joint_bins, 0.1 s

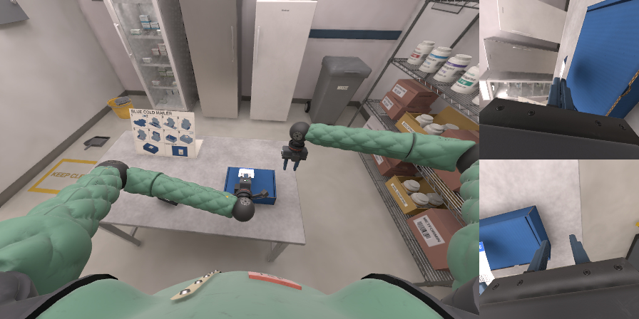R joints 71 55 -93 112 81 -82 64, 644 -259 166, -17 2 -99, -9 -100 0, 40. L joints 57 29 -106 126 -22 -96 9, 585 -34 171, 94 -9 -34, -34 4 -94, 0. Torso joints 856. Base. Head 0 49. Camera 142 -4 812, 65 0 -76, 0 -100 0

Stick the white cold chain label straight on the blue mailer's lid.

128 128 128 128 128 128 128 93 126 127 128 126 127 128 130 0 128 128 128 128 128 128
